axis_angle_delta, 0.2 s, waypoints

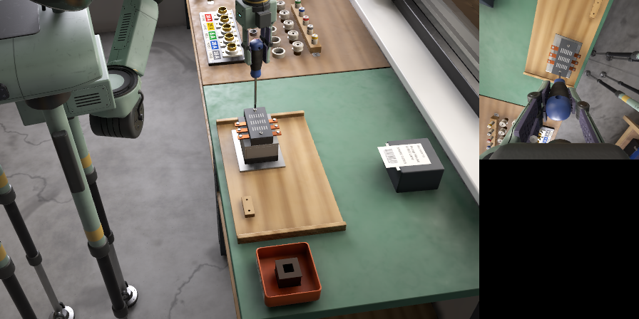R 585 -12 279, 0 0 -100, -99 -15 0, 31. Base. Camera 219 -1094 1012, 20 69 -69, 96 -30 -1

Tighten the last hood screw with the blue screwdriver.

position: 0.1 0.1 -0.7; rotation: 0.02 0.09 -1.00 5.5; gripper: 2.2
